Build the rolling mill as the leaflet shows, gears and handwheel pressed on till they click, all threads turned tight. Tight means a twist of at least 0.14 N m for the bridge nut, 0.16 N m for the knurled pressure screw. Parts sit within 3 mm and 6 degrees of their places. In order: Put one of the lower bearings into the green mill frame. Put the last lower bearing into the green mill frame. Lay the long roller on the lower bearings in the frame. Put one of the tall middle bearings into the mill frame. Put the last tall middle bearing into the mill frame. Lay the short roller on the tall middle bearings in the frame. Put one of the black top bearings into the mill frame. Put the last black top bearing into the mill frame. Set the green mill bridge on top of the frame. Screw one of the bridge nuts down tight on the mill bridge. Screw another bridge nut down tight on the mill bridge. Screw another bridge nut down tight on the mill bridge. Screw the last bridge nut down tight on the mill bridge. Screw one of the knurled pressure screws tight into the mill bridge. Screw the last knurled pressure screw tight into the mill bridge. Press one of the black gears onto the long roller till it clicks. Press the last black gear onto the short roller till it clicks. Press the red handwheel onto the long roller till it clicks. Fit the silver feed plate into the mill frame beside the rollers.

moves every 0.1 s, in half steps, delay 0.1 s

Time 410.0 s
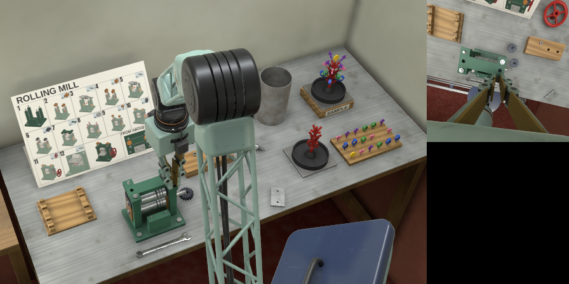C548 R488859538500600500588500547012e513693457

R498500504500582500500
R500500503500582500500
R500500503503582500500
R500500503503582500500
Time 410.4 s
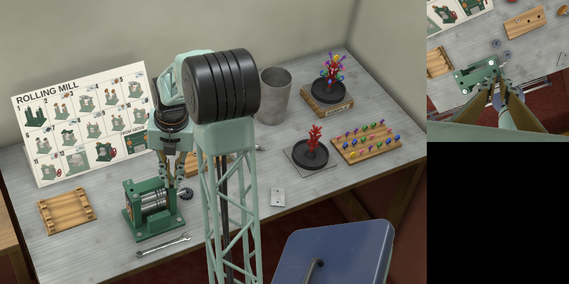C548 R488859538500600499599500487012e513693458

R500500503500582500500
R500500503500580500500
R500498503500582500500
R500498503501582502500
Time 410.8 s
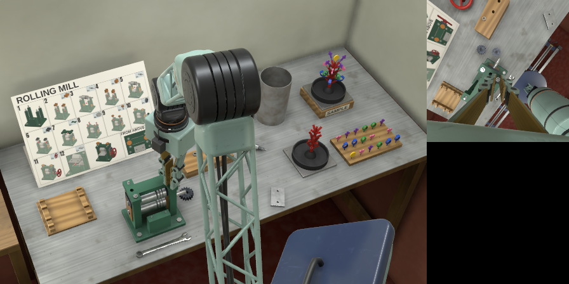C548 R488859538500600500573500432012e513693457

R501498502501580502500
R501498502502582499500
R501498502502582499500
R501498502500580500500
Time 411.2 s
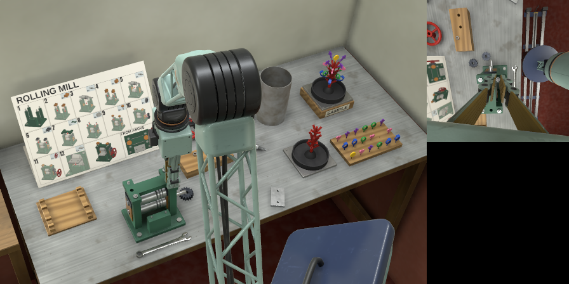C548 R488859539500600500519500402012e513693457

R501498502501580502500
R501498502500582500500
R501498502500580500500
R501498502500580500500
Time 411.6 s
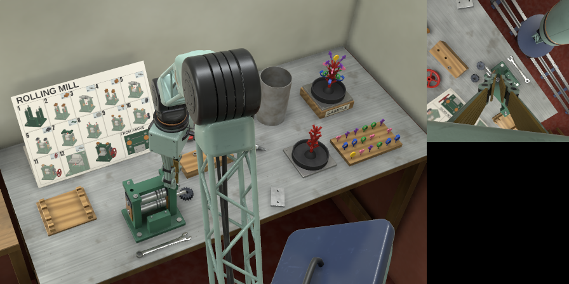C548 R488859539500600500458500409012e513693457

R501498502500580500500
R500498500500570500510
R500498500500540500509
hold
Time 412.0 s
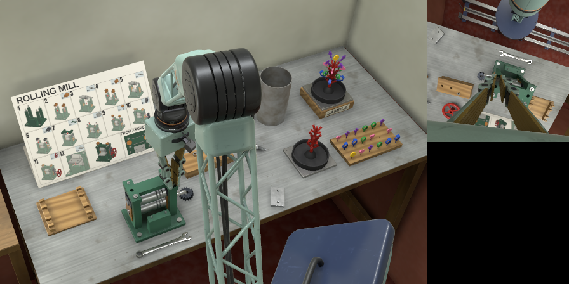C548 R488859539500600500415500447012e513693457

hold
R500500500500494500500
R500502500500480500500
R500502500500464500500
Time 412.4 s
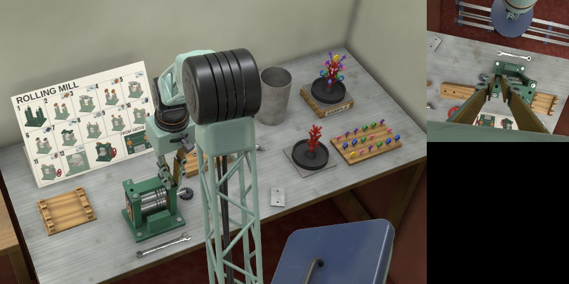C548 R488859539500600500413500451021e513693457

R500502500500442500500
R500500500502426499500
R500500500502422499500
R500500500500422500500
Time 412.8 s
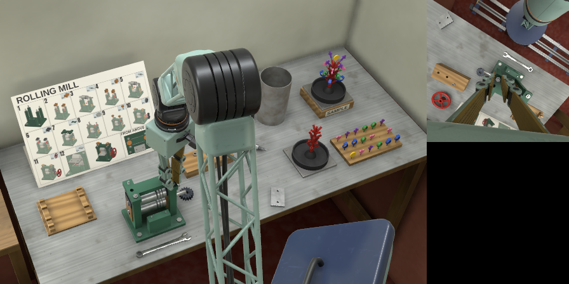C548 R488859539500600500440500420021e513693457

R500500500500422500500
R500500500500422500500
R500500500500422500500
R501500502500422500500
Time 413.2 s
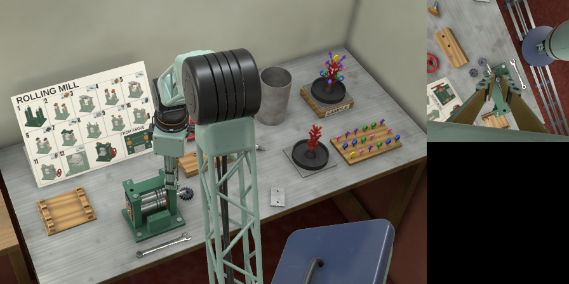C548 R488859539500600500496500400021e513693457

R500500500500422500500
R500500500500422500500
R500500500500422500500
R500500500500422500500
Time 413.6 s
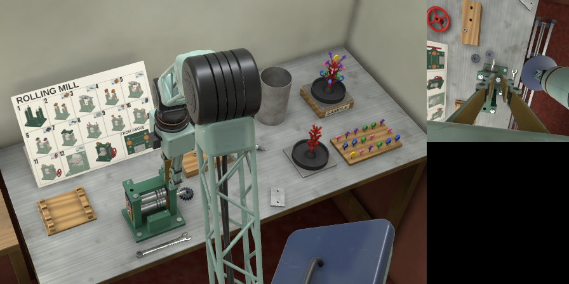C548 R488859539500600500553500415021e513693457

R500500500500422500500
R500500500500422500500
R500500500502422499500
R500500500502422499500
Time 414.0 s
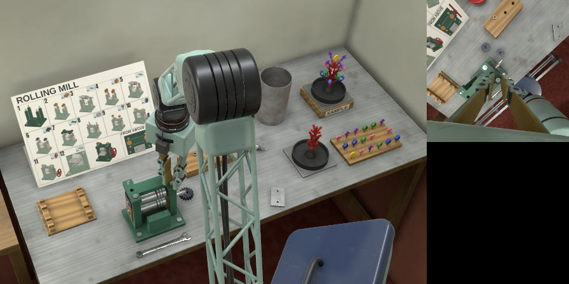C548 R488859539499600500592501460021e513693457

R500500500500420500500
R500500500500422500500
R500500500500422500500
R500500500500422500500
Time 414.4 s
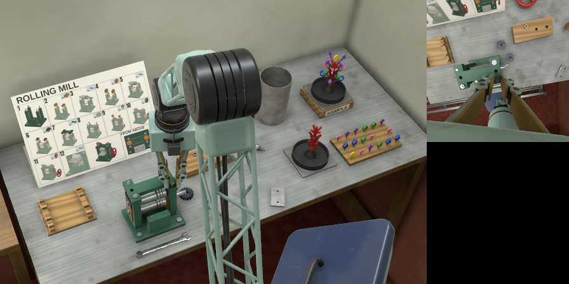C548 R488859539499600500598500520021e513693457

R500500500500422500500
R500500500500422500500
R500500500502422499500
R500500500502422499500
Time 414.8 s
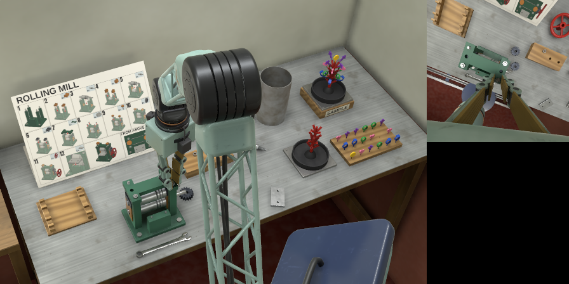C548 R488859539499600500570500572021e513693457

R499500498500422500500
R500500500500422500500
R500500500500422500500
R500500500500422500500
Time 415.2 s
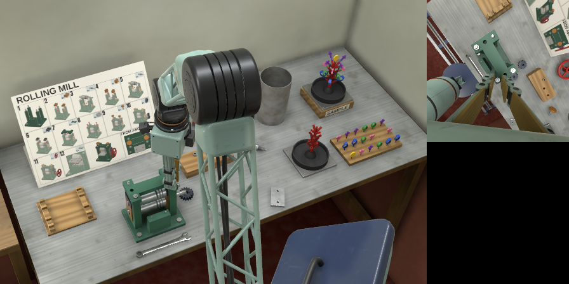C548 R488859539500600500517500599021e513693457

R500500500500422500500
R500500500500422500500
R500500500500422500500
R500500500502422499500
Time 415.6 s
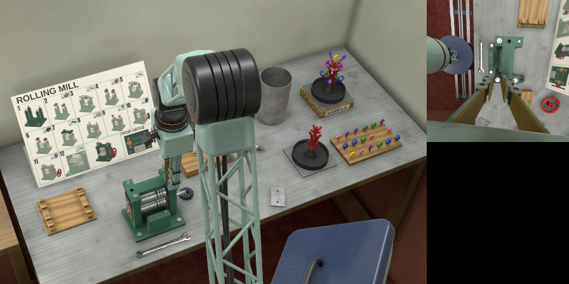C548 R488859539500600500458500591021e513693457

R500500500502422499500
R500500500500436500500
R501500502500468500500
R500500500500492500500
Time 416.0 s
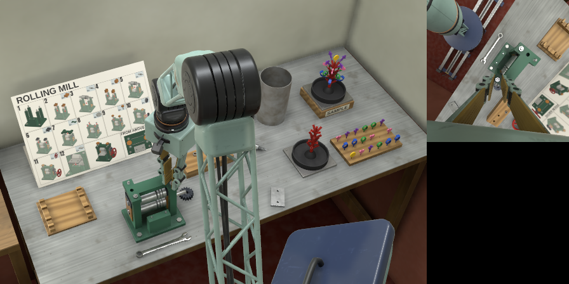C548 R488859539500600500416500554021e513693457

hold
R500500500500502500486
hold
R500500500
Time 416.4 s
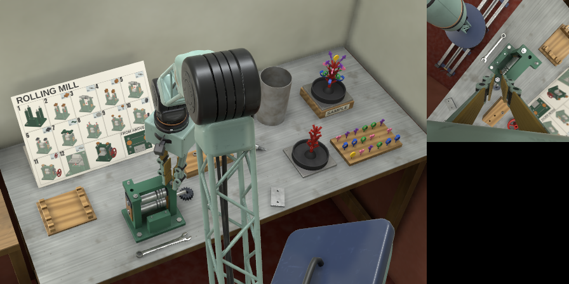C548 R488859539500600500414500551020e513693457

hold
hold
hold
hold
hold
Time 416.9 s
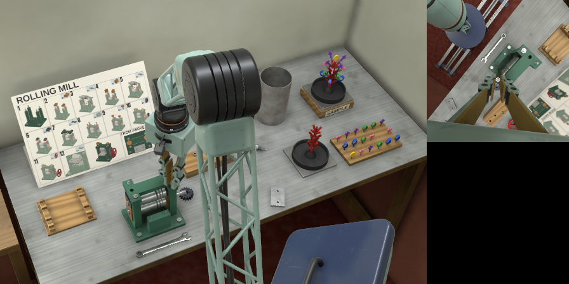C548 R488859539500600500414500552012e513693457

R498500501500534500500
R498500501500566500500
R498500501500578500500
R498500501500580500500
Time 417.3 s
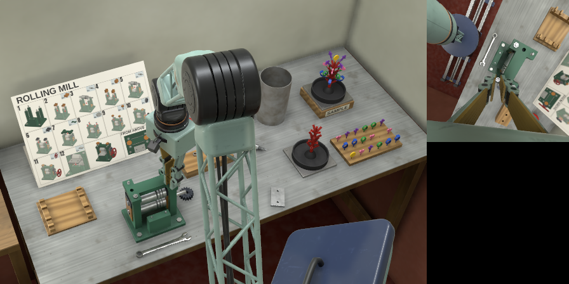C548 R488859539500600500435500576012e513693457

R498500501501580502500
R498500501501580502500
R498500501501580502500
R498500501500580500500
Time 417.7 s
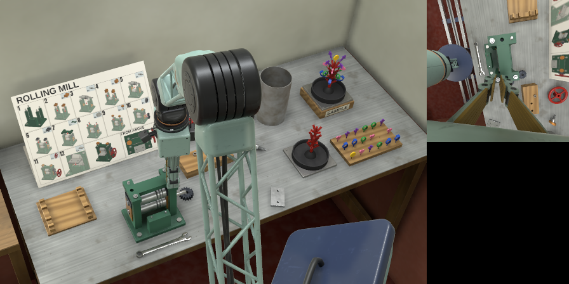C548 R488859539500600500490500600012e513693457

R498500501500580500500
R500500503500580500500
R500500503501578502500
R500500503501578502500
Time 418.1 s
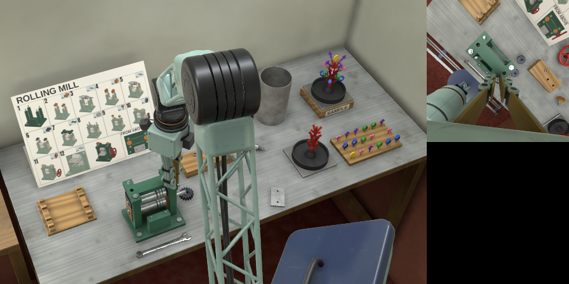C548 R488859539501600500548500588012e513693457

R498500501501580502500
R500500503500580500500
R500500503500580500500
R500500503501580502500
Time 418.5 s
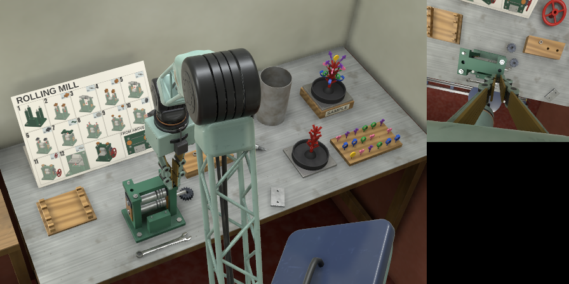C548 R488859539500600500589500545012e513693457

R500500503501580502500
R500500503500580500500
R500500503500580500500
R500500503500578500500
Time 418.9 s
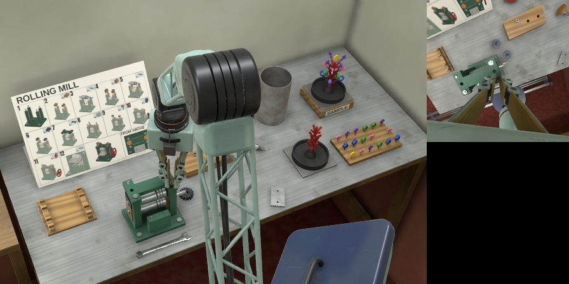C548 R488859539500600499599500486012e513693458

R500500503503580500500
R500500503502580499500
R500500503500580500500
R500500503500580500500
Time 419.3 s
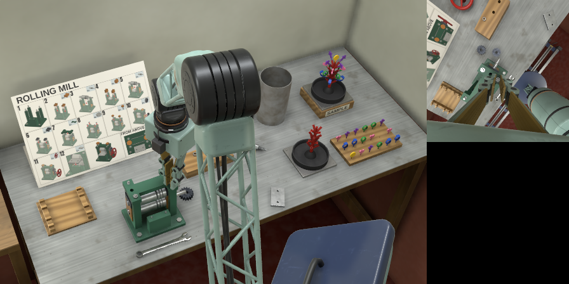C548 R488859539500600500573500432012e513693457

R500500503501578502500
R500500503501580502500
R501500502501580502500
R500500503502580499500
